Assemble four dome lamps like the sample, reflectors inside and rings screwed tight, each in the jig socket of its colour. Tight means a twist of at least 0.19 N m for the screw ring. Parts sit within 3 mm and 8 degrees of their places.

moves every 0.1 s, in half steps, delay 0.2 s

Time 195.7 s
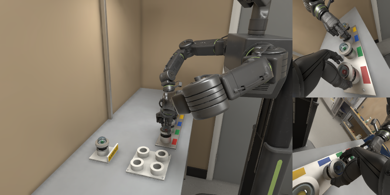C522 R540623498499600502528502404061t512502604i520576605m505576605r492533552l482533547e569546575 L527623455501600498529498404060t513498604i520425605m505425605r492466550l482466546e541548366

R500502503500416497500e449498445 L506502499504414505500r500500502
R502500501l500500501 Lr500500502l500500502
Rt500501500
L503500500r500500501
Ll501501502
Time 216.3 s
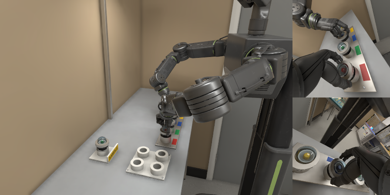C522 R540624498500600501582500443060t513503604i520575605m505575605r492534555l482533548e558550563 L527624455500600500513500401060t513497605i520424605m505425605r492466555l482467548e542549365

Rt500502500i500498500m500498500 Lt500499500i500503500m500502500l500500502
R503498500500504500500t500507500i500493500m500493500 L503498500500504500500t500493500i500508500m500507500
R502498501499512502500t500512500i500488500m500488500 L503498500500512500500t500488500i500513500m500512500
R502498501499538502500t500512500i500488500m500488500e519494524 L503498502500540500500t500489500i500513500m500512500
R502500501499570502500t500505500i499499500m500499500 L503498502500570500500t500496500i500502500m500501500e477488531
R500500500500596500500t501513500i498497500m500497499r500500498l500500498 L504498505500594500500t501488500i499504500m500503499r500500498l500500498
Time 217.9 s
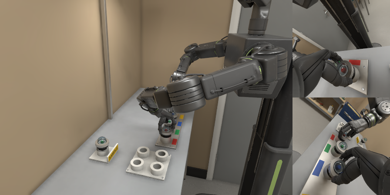C522 R539624498502600501441502420051t513507605i520570605m505570605r492534550l482533546e581555581 L527625455500600501410500456050t517493605i520430605m504430605r492466550l482467545e532553384

R502506501500572503500t503519498r500501498l500501499 Lt489481498r500499498
R502506501500542503500 Lt488481497m502508499l500499499
Rt508519498l500501499
hold
R502506501501502498500t510519498r499501499l500501499 Lt487481497r499499499
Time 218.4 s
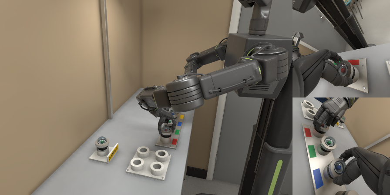C522 R539624498500600500405500468050t508508604i521570605m505570605r492534548l482534544e584567577 L527625455500600501408500462050t518493605i520430605m504430605r492466548l482466543e532553386

hold
Rt511519498
Rr500501500 Lt490482498i501509500m501508499r500499500
R502504501t505509500i499496500m500496499 Lt499492500i500504500m500504500
Rt499500500i500501500m500501500r500499500 Lt505500500i499500500m499500500r500501500
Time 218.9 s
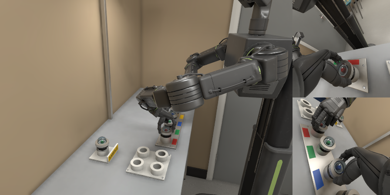C522 R539624498499600499405499470050t509507604i521570605m505570605r491535547l482535543e584568577 L527625455500600501408500462050t512493605i520430605m505430605r491465547l482465543e532553386

Rt499499500r500499500 Lt505501500i499499500m500499500r500501500
Rt499499500i500502500m500502500 Lt503502500i500499500m500498500
Rt500498500i500502500m500502500 Lt502502500i500498500m500498500
R503500500t500497500i500503500m500504500 L504496498t501503500i500497500m500496500
R503490500t502496500i499505500m500504500r500499503l501498502 L503484500t499503500i500495500m500495500r500500502l500502502
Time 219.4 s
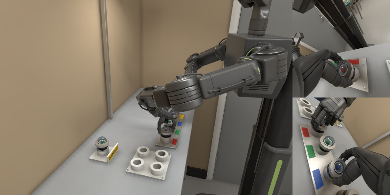C522 R539624498500600500405500470054t508505604i521572605m505572605r492535547l482535543e583568577 L527625455500600501407500463054t516495605i519428605m505429605r492465547l482465543e531553386

R503476500t503498500i499504500l500499502 L503464500t497502500i500497500m501496500r500501505l500502505e494470498
R501460508t503499500r500499506l500498505 L498444489500488500500r500501504e499454477
R499450519500496500500t502500500l500499503 L493430475500466500500t497500500l500500502e512446447
R494446538500494500500t502500500 L487426453500442500500r500500502l501500501
R490446557500492500500r500500502l500500501 L481430431500420500500l501500501
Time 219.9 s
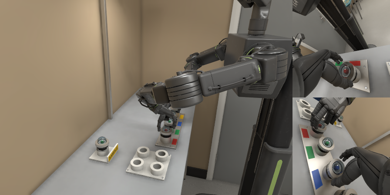C522 R539621498500600500404500470062t511502604i520577605m505576605r492534550l482534545e583567578 L527620455500600500408500461062t515498605i520423605m505423605r492466551l482467547e531549385

R488450573500490500500r500500502l500500501 L476440415500408500500l501501502
R485454581500490500500e563430542 L473448408501402498500r500500502l500500501e587468383
R485458584500488500500l501500501e567436534 L473454408501402498500l500500501e591470393
R483462587500490500500l501500501e566440529 L473460408501402498500r500500502l500500501e597474405
R483466590500490500500l500500501 L472466407500402500500l500500501
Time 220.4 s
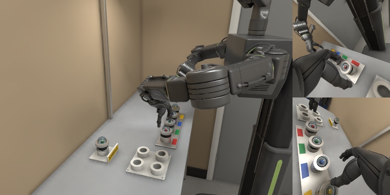C522 R537610511500600500407500464062t513502604i520577605m505576605r492533555l482533548e593554586 L522605440499600500444500417062t513498605i520423605m506423605r492466553l482468549e543540362

R483468590500490500500l500500502 L470472406500400500500
R485472588502488501500 L472478407500404500500
R485476584502490501500 L474486414500410500500
R487484575500490500500 L477496423500418500500
R487488568500492500500 L480504433500428500500
